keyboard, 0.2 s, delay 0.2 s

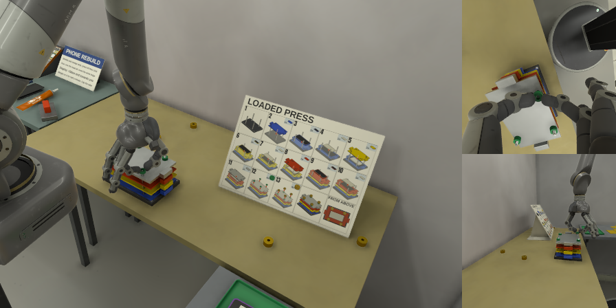R -209 684 848, 1 100 -1, -83 0 -56, 10, tips 0 -19 159, 30 96 176, 0 14 160, -30 94 176. Base. Camera 794, 4 58 81, 100 -7 0

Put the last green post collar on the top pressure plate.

> f5 x10
